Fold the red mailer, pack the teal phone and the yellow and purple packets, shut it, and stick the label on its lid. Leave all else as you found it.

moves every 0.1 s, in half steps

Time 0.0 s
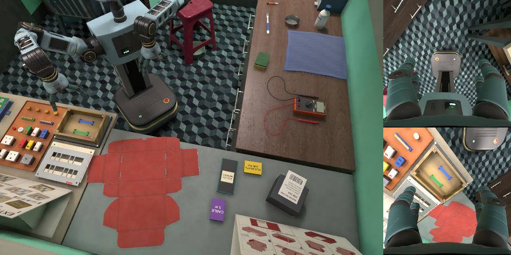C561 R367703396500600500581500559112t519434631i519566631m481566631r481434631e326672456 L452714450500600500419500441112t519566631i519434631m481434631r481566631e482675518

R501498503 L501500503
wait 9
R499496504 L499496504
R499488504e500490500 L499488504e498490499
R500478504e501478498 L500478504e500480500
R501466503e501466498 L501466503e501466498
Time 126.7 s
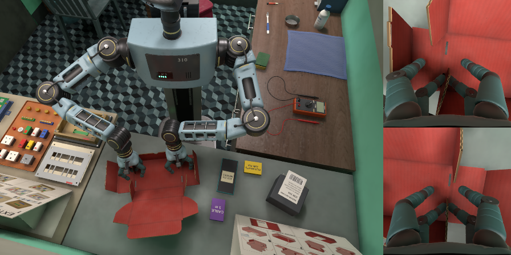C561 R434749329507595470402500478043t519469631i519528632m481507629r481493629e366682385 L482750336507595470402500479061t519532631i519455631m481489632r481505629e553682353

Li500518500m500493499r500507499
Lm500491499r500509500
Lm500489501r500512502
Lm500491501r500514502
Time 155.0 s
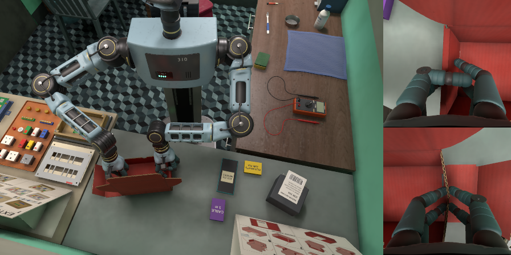C561 R419749325503595469401500490000t518495630i519509631m481507630r481493629e362679392 L472748330516590461402511485000t519520631i519521584m481489627r481523630e541692356

L503532497505488470500t500500499e435486497
L503534497504488474500e440490501
L507530498501492481500t499498498
R502498501 L509522499t499497499i500501501
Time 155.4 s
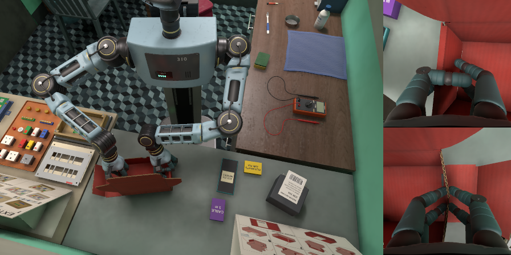C561 R418749325504595469401500490000t518495630i519509631m481507630r481493629e362679392 L472749330529589463405523480000t518520630i519520584m481486628r481524629e532689355

L511510500t499497500
L511496500
L511494500t501499501
L509494499t501498501
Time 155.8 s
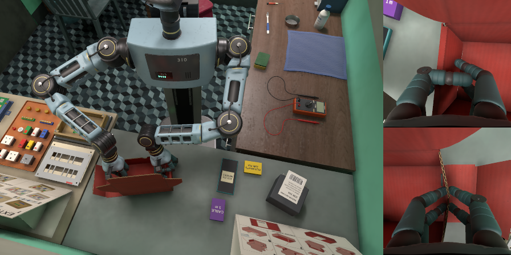C561 R419749324504595469401500490000t518495630i519509631m481507630r481493629e362679392 L472749330530588464405524480000t518521631i519521585m481486628r481524630e531689355

Lt502497500
Lt501495500r500485497
Lt501494499
Lt499494498
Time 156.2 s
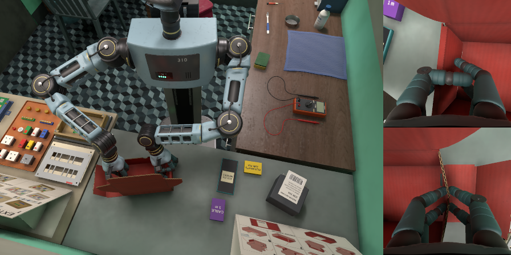C561 R419749324504595469401500490000t518494630i519509631m481507630r481493629e362679392 L472748330530588463405524480000t520520632i519522585m481486628r481524630e531689355

hold
hold
Lt500482496m500514495r500492501
Lt500475490m500515494r500491501
Lm500516493
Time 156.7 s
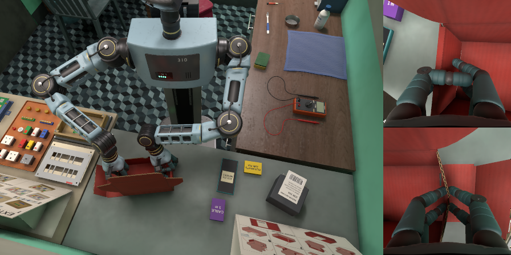C561 R419749324504595469401500490000t518494630i519509631m481507629r481493629e362679392 L472748330530588463405524480000t519515631i519522585m481483630r481522632e531689355

Lt500481491m500520491
Lt500486493m500522489r500495500
Lt499487494r500494500
Lt499487495r500493500
Lt499488495m500522490r500492500
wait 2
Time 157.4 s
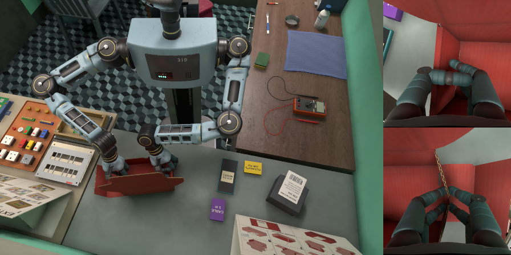C561 R419749324504595469401500490000t518494631i519509631m481507629r481492629e362679392 L472748330530588463405524480000t519511630i519521585m481481631r481520634e531688355

L506510500
L506520500
L506526500
L508530501
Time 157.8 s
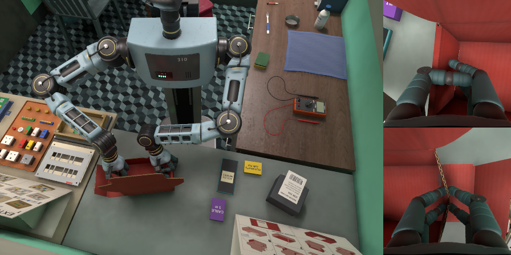C561 R419749325504595469401500490000t518494631i519508631m481507629r481492629e362679392 L472749330530588463405524480000t519509629i519521585m481480631r481519634e531689355

L508528501
hold
hold
L512508502i500499499
L512496502
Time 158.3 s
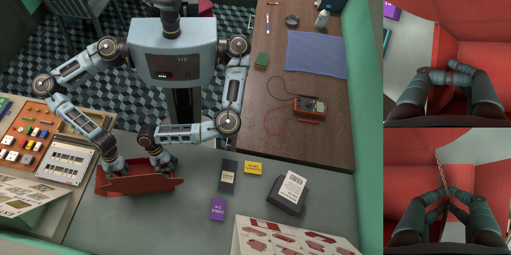C561 R419749325504595469401500490000t518494631i519508631m481507629r481492629e362679391 L472750330530588463405524480000t519508628i519521585m481479631r481519634e530689355

L510492502
L508492501r500492499
Li500501500m500523490r500491499
hold
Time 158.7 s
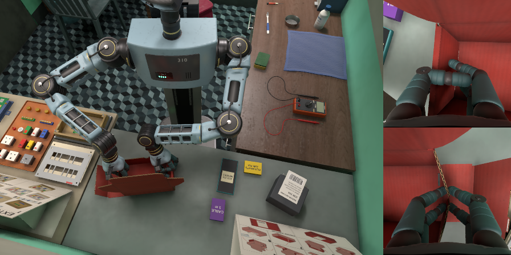C561 R419749324504595469401500490000t518494631i519508631m481506629r481492629e362679392 L472748330530588463405524480000t519509629i519521584m481480631r481520635e531688355

Lr500490499
L506500500r500490499
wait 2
Lt500487496m500512499r500488496
Lt500486496m500513498
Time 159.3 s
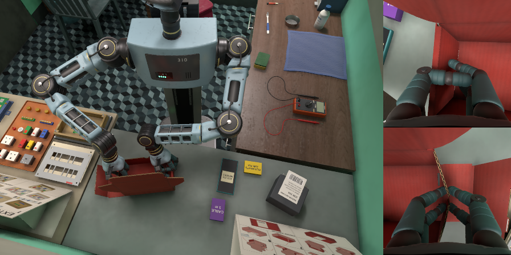C561 R419749324504595469401501490000t518494631i519508631m481506629r481492629e362679392 L472748330530588463405524480000t519508629i519521585m481479632r481519635e531688355

Lm500514497
Lm500516496r500491497
Lt500489495m500516496
Lm500515497r500493498
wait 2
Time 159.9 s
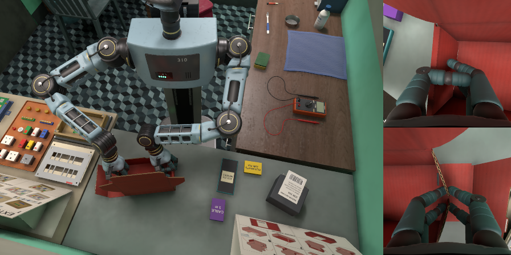C561 R419749324504595469401501490000t518493631i519508631m481506629r481492629e362679392 L472748330531588463405525480000t519507630i519520585m481477634r481517634e531688355

hold
L506508500
L506518500
L506524500
L507526503
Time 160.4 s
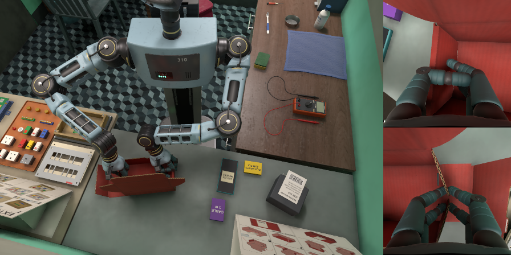C561 R419749325504595469401501490000t518493631i519508631m481506629r481492629e362679392 L472749329531588463405525480000t519506629i519520585m481477634r481516634e530689355

L508526501
Lm500515497r500493498
L510522502i500502499r500492497
Li500503499m500514498r500491497
Li500504498m500514498
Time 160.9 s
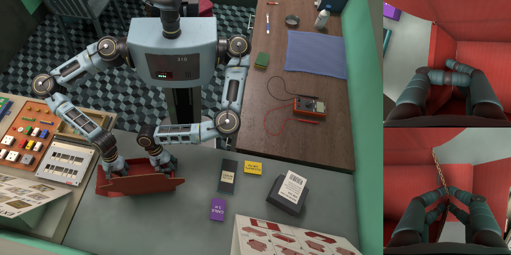C561 R419749325504595469401501490000t518493631i519508631m481506629r481492629e362679391 L472750329531587463405525480000t519504628i519520585m481475635r481514633e530689355

Li500505497r500491496
L512514502
L510498502
L510492502
L510490502i500500499
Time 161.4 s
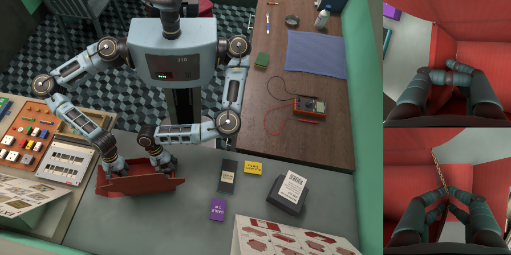C561 R419749324504595469401501490000t518493631i519508631m481506629r481492629e362679392 L472749329531588463405525480000t519505628i519521585m481476635r481515632e531689355

Lm500512498r500490496
Lt500489496
Li500501500
Lt500489495m500513498
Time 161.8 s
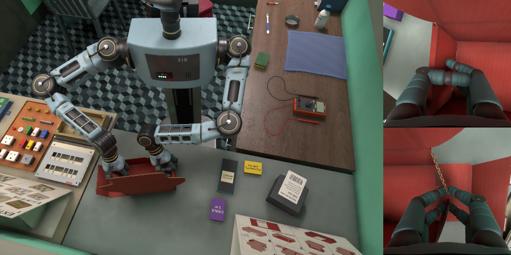C561 R419749324504595469401501490000t518493631i519508631m481506629r481492630e362679392 L472748330531588463405525480000t519505629i519520585m481475636r481513632e531688355

Lt500489495r500491496
hold
Lm500501498r500491498
Lt499481488m500515496r500484493
Lt499482488
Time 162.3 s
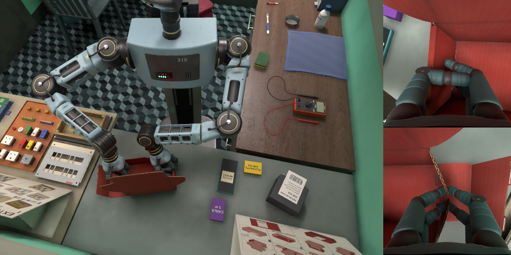C561 R419749324504595469401501490000t518493631i519508631m481506629r481491630e362679392 L472748330531588463405525480000t519502627i519520585m481474635r481511631e531688355

Lt499484490r500487494
Lm500518496r500489495
Lt500487493
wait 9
L506508500
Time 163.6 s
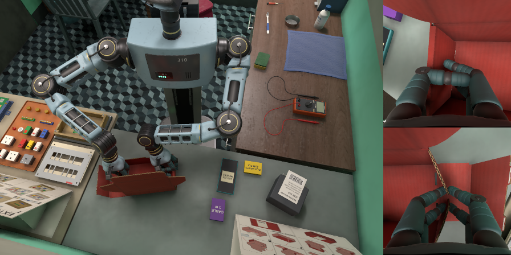C561 R419749324504595469401501490000t518493631i519508631m481506629r481491630e362679392 L472748330530588463405525480000t519501626i519520585m481473636r481510630e531688355

L506518500
L506524500
L506524500
hold
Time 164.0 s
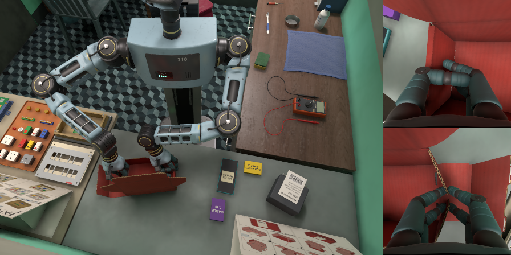C561 R419749325504595469401501490000t518493631i519508631m481506629r481491630e362679392 L472750330530588463405524480000t519500625i519519585m481472635r481508629e530689355

hold
Li500504499
Li500506499
hold
Li500506499
Lt500516507i500506499m500494500r500508499
Lt500522506m500492500r500507499
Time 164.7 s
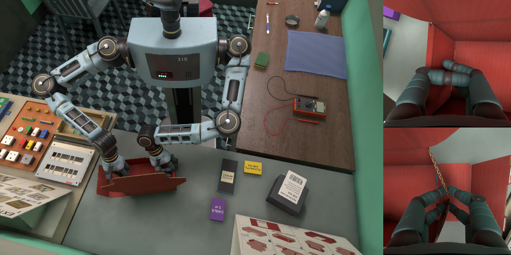C561 R419749325504595469401501490000t518493631i519508631m481506629r481491630e362679391 L472750330531588463405525480000t519502627i519520585m481472635r481510629e530689355

L508522501t500523505i500506498m500489499r500507498
Lt500520501m500493500r500507498
Lt500512500i500503496m500501500r500510500
Lt500505499i500500495m500505500r500511501
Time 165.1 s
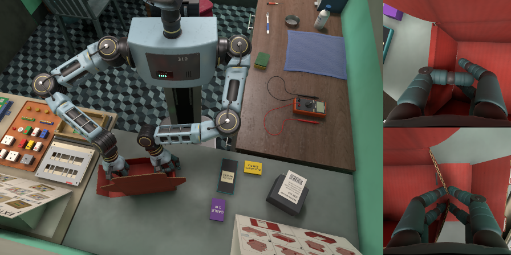C561 R419749325504595469401500490000t518493631i519508631m481506629r481491630e362679391 L473750330532587463406526479000t519530632i519523586m481463635r481519627e530689355

Lt500499499i500498495r500508502
Li500497496m500504500r500504501
Li500497498
Li500498499
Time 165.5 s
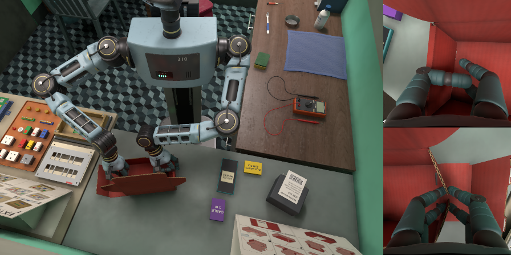C561 R419749325504595469401501490000t518493631i519508631m481506629r481491630e362679392 L472750330533587463406526479000t519529631i519520582m481468635r481526629e529689355

Li500500502
Li500502504
Li500504502m500502501
Li500505501m500503501
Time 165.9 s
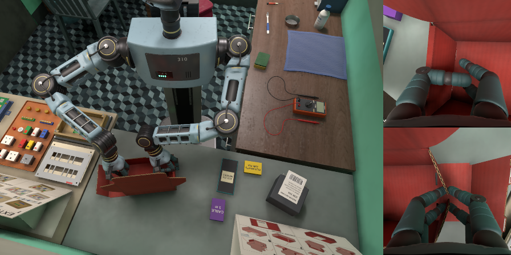C561 R419749325504595469401500490000t518493631i519508631m481506629r481491630e362679392 L472750330533587463406527479000t519529631i519521584m481468635r481526629e529689355

R500500500 L508518501i500505500
R506500500 L506514500i500505500m500503500
R515500501 L504506500
R523500502 L506498500i500497499m500498499
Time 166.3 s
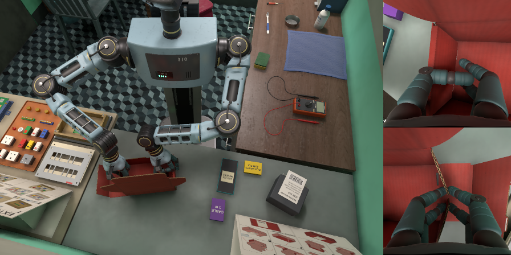C561 R420749325503595469401500490000t518494631i519508631m481506629r481492629e362679391 L473750330532587464406526479000t519529631i519524586m481471636r481526629e530689355

R526498504 L510490502i500495499
R522498504 L516486502500500504500i500494501e521480491
L522484504500500506500i500495500m500499500e528474489
L525488503t500498500i500500499m500500499r500500501
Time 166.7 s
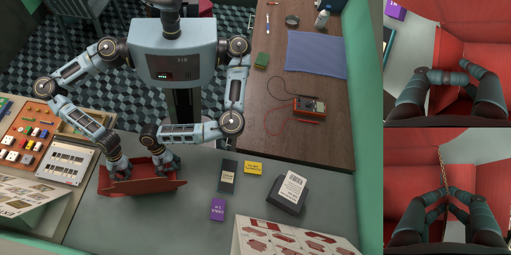C561 R423749325503595469401500490000t517494630i519508631m481506629r481492629e363680390 L475748330530588463405524479000t519529631i519518585m481469635r481528629e533686354

L525494503500502504500i500502499r500499501
L518498503i500503499r500497501
L510500502499500502500r500494501
Lr500492500
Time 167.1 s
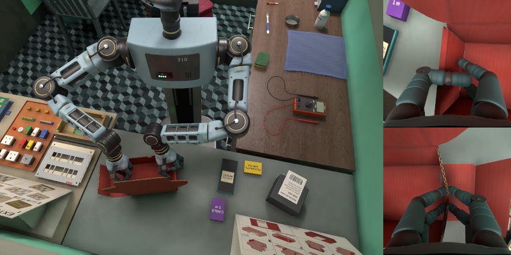C561 R423749325503595469401500490000t518494630i519508631m481506629r481492629e363680390 L477747330528589463405522480000t519527631i519520584m481469634r481528631e537685353

Li500501500r500490498
Lr500490496
Lr500494497
Lr500497497
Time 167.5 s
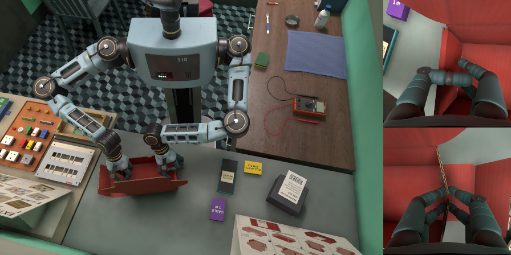C561 R423749325504595469401500490000t518494630i519508631m481506629r481492629e363680390 L477747330528589463405522479000t519527631i519521584m481469634r481523629e537685353

Lr500501498
Lt499484500m500516497r500498502
Lt499479497m500518497r500499503
Lt500476493m500518496r500493502
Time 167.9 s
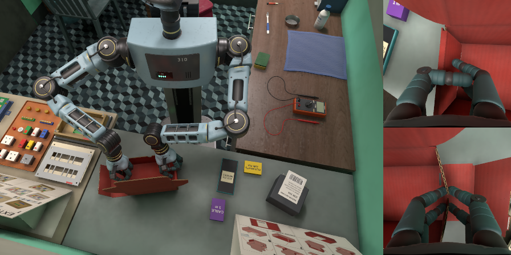C561 R423749325504595469401500490000t518494631i519508631m481506629r481492629e363680390 L477747330528589463405522480000t518514630i519521584m481482632r481523630e537685353

Lt500474487m500517494r500488499
Lt500474483m500517493r500483494
Lt500475482r500483493
Lt500476481m500519493r500484493
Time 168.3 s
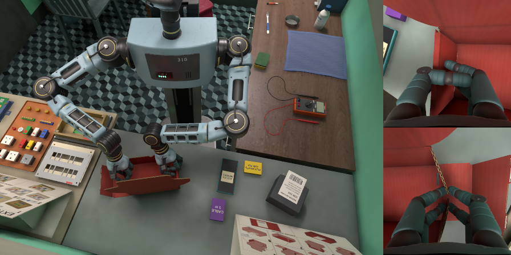C561 R423749325504595469401501490000t518493631i519508631m481506629r481492629e364680389 L477747330528589463404522481000t519503624i519521584m481479633r481512628e537685353

Lt500478483r500484492
Lt500482487m500523492r500485492
Lt500485489m500525491r500485491
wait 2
R501502503
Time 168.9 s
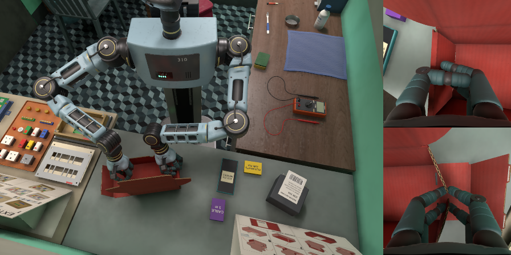C561 R424749325504595469401501489000t518493631i519508631m481506629r481492629e364680389 L477747330528589463404522481000t519497620i519520584m481475633r481506625e537685353

R506502502
R507502503
R509502504 L506498500499498502500
R507502503 L506498500498498510500
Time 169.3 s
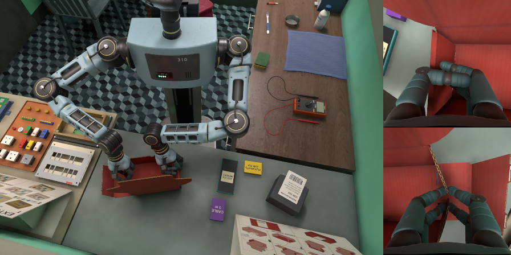C561 R425749325504595469401500490000t518493631i519508631m481506629r481492629e364680389 L477747330528589463404522480000t519495619i519520584m481474633r481504624e537685353

L508496501497498518500
L508496501496498526500
L508496501497498531500
L508498501497498531500
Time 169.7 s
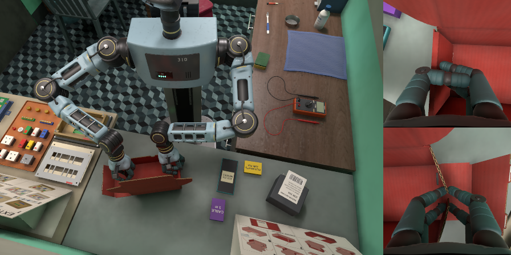C561 R425749325504595469401500490000t518493631i519508631m481506629r481492629e364681388 L478747330515591462402508480000t519495619i519519584m481472634r481501622e544685353

L508498501497498531500
L510500502497498531500
L511500500497498531500
L509502499498498523500
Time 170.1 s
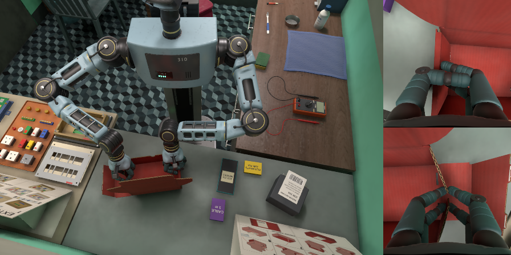C561 R425749325504595469401501490000t518493631i519508631m481506629r481492629e364681388 L478746330502592460402494481000t519496620i519519584m481471634r481500622e553686355

hold
L506504500499496508500
hold
hold
hold
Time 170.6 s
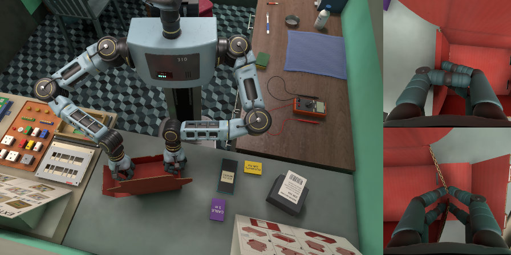C561 R425749325504595469401500490000t518493631i519508631m481506629r481492629e364681388 L478746330498592460402489481000t519497620i519520584m481471634r481500622e555686355

R509502504
R520504503
R528504504
R532506506
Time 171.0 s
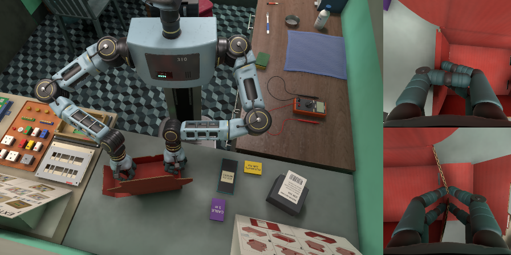C561 R427749325503595469401500490000t517494630i519509631m481506629r481492629e365681387 L478746330498592460402489481000t519496620i519520584m481470634r481500622e556686355

R525506507
hold
R507504503
hold
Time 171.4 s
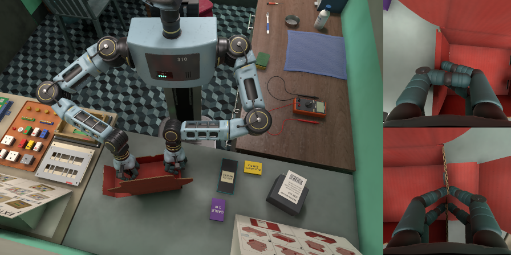C561 R430749326503595469401500490000t517495630i519509631m481506629r481492629e366682386 L478746330498592460402489481000t519497620i519520584m481470634r481500622e556686355

hold
Lt500502502m500507499r500507506
Lt500525512m500483499r500515506
L503506499t500527511m500482500r500516507
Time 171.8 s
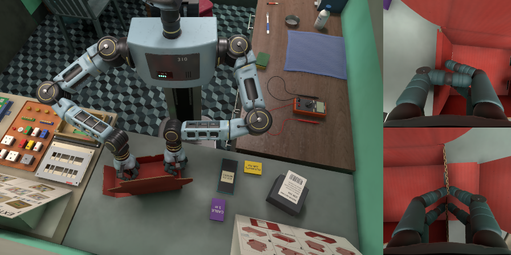C561 R430749326503595469401500490000t517495630i519509631m481506629r481493629e366682385 L479746330497592460403488480000t519510628i519521584m481464634r481509627e556686355

Lt500528508m500481499r500516505
Lt500522501m500496500r500515503
Lt500519498m500505500r500512501
Lm500508500r500508498
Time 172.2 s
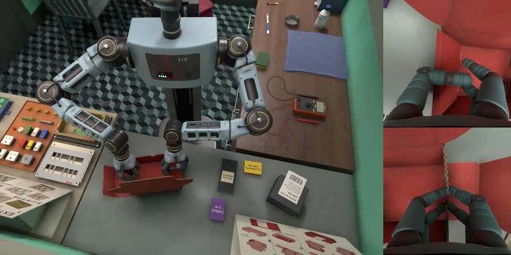C561 R430749326503595469401500490000t517495630i519509631m481506629r481493629e366682386 L478747330497592460403487480002t519539631i519521584m481457633r481525630e556687356

Lt500505498m500506500r500507497
Lr500500498
Lr500497499
Lr500495500
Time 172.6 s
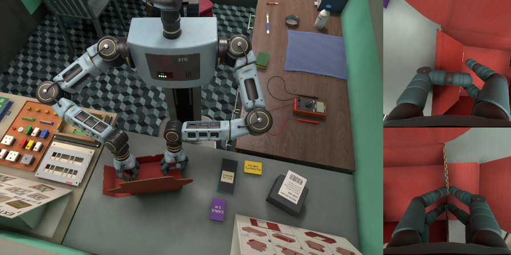C561 R430749326503595469401500490000t517495630i519509631m481506629r481493629e366682386 L478747330497591460403487480004t519541629i519521584m481461633r481528628e556687356

Lr500493500
Lr500491501
Lr500491501
Lr500491500
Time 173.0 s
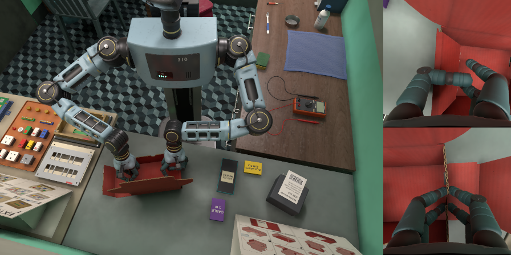C561 R430749326503595469401500490000t517495630i519509631m481506629r481493629e366682386 L478747330497591460403487480004t519541629i519521584m481461633r481520630e556687356

Lr500495499
Lr500500498
Lr500505498
L504490501r500507497
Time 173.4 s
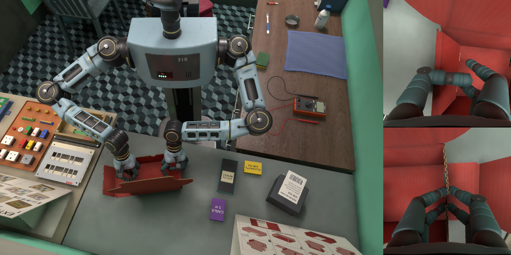C561 R430749326503595469401500490000t517495630i519509631m481506629r481493629e366682386 L478747330497591460403487480004t519541629i519521584m481461633r481521628e556687356

L503462503r500508498
L506434507508504496500r500507499
L516418519528512487500t500496501r500501502
L525422529541518481500t500489502m500500499r500496503
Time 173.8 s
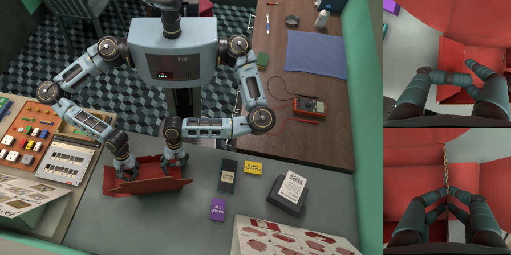C561 R430749326503595469401500490000t517495630i519509631m481506629r481493629e366682386 L480738331498593464402491481003t519540630i519521584m481461633r481528627e557683354

L521446525534516483500t500486502m500500498r500494503
L511472515t500488501m500499498r500497503
Lt500492500
L501496503503500499500
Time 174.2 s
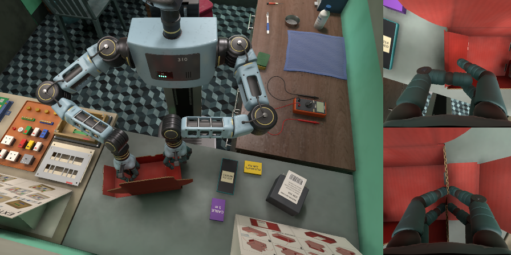C561 R430749326503595469401500490000t517495630i519509631m481506629r481493629e366682386 L482732335503598479401500488000t519525631i519521584m481460631r481523631e557679353

Lt500497500r500499500
Lt500503500i500497510m500509500r500504500
Lt500516500i500454545m500500499r500516500
Lt500524501i500431545m500487500r500528500
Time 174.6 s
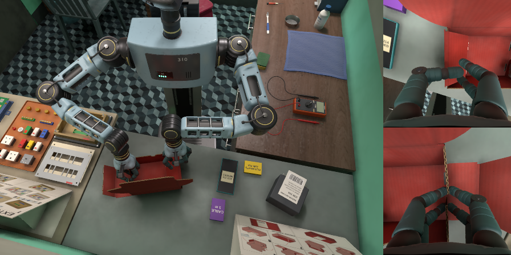C561 R430749326503595469401500490000t517495630i519509631m481506629r481493629e366682386 L482731335503598479401500487012t519533632i519505613m481463631r481532631e557679353

Lt500534500i500423531m500472500r500536500
Lt500527500i500445509m500474500r500529500
Lt500516499i500469499
Lt500507499i500486498r500508499
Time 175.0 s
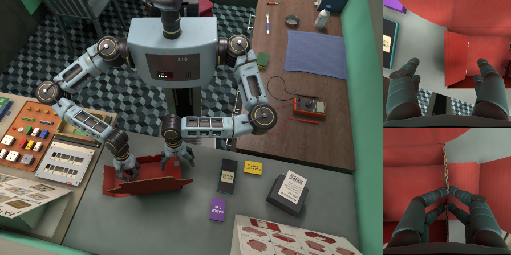C561 R430749326503595469401500490000t517495630i519509631m481506629r481493629e366682386 L482731335503598479401500487110t519564632i519438632m481435631r481564632e557679353

hold
Li500497499
Rm500496498r500505498 Lt500498500i500501500m500502500r500498500
R501506503m500493497r500509497 L500504500t500488500i500511500m500512500r500488500
R501508503m500490495r500512496 L499508497
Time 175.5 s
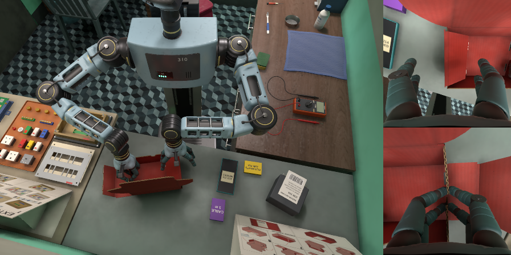C561 R430749326503595469401500490000t517495630i519509631m481507629r481492629e366682386 L482732335503598479401500487108t519562632i519438632m481438632r481562632e557679353

Rm500486493 L495512496t500490499i500510499m500511499r500490499
Rm500485492r500514494 L495512496t500490499i500510499m500510499r500490499
Rm500484492r500515493 L495514496t500489500i500510500m500511500r500489500
L495514496t500488500i500511500m500512500r500489500
